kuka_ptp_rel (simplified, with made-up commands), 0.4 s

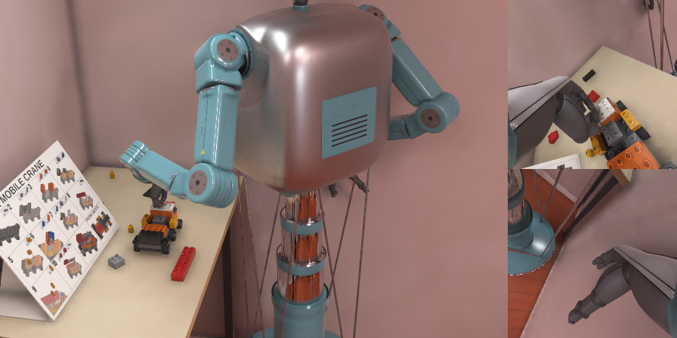R joints -50 14 -4 122 -2 -52 -10, 93 -275 -12, -28 -30 -91, 87 33 -38, 96, tips 15 -12 123, 21 106 124, 4 106 125. L joints -34 22 23 121 -119 69 122, 230 323 83, 0 -1 -100, -70 72 0, 0, tips 18 -35 106, 19 -56 108, 6 -44 74. Torso joints 437. Base. Camera -1194 1030 982, 72 -52 -45, -59 -81 -1

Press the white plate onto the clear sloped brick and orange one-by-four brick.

R: PTP_REL {A1 0.10, A2 -0.12, A3 -0.08, A4 0.09, A5 -0.16, A6 -0.24, A7 -0.01}
L: PTP_REL {A1 0.44, A2 -0.61, A3 -0.94, A4 -4.19, A5 0.41, A6 -2.19, A7 -3.64}
L: SET_thumb({thumb_x 0.2, thumb_y -0.7, thumb_z 0.1})
L: SET_index({index_x 0.3, index_y -0.7, index_z -0.2})
L: SET_middle({middle_x -0.9, middle_y 0.0, middle_z -0.4})
